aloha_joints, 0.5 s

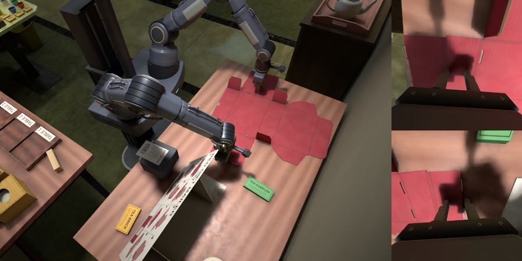R joints 4 52 7 88 -25 42 18, 526 -152 17, 0 16 -99, 1 -99 -16, 38. L joints 2 49 -13 88 -15 41 2, 523 280 15, 0 0 -100, 1 -100 0, 38. Torso joints 498. Base. Camera 688 -623 955, -30 47 -83, 89 45 -7
[0.026, 0.858, -0.231, 1.535, -0.263, 0.713, 0.029, 0.34, 0.069, 0.914, 0.114, 1.544, -0.430, 0.735, 0.320, 0.35, 0.498, 0.000, 0.000, 0.000]

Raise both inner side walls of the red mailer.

[0.032, 0.869, -0.228, 1.534, -0.260, 0.704, 0.028, 0.35, 0.015, 0.879, 0.120, 1.543, -0.413, 0.778, 0.357, 0.35, 0.497, 0.000, 0.000, 0.000]
